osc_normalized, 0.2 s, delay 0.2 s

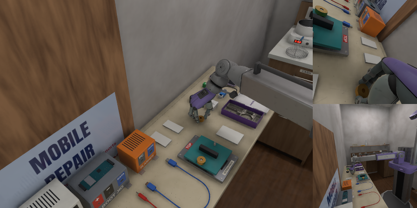R 703 -326 917, -5 -4 -100, 76 64 -6, 22, tips 14 27 122, 24 63 123, 6 64 122, -8 30 74, -17 31 66. Base. Camera 539 393 1618, 35 -68 -65, -91 -42 -5

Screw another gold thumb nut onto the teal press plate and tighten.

[-0.088, 0.123, 0.211, -0.027, -0.020, 0.173, 0.86, 0.004, 0.016, -0.008, 0.000, -0.007, 0.000, 0.000, 0.000, 0.000, 0.001, -0.006, -0.019, 0.003, 0.001, -0.022, 0.000, 0.000, 0.000]
